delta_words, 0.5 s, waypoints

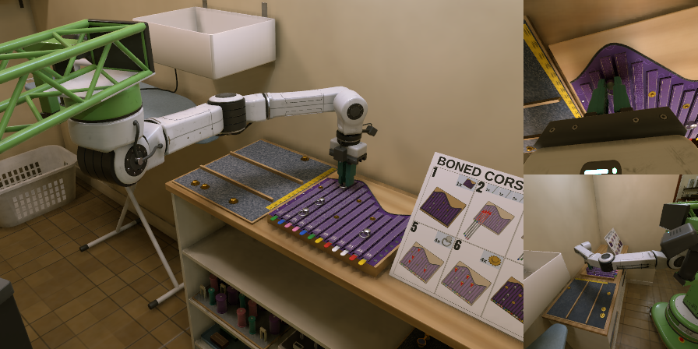R 224 691 1215, 0 100 0, 70 0 -71, 15. Base. Camera 752, -1 48 88, 100 3 0

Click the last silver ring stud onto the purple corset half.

R left 1 down 13 tipaway 0 close 14 B500500500
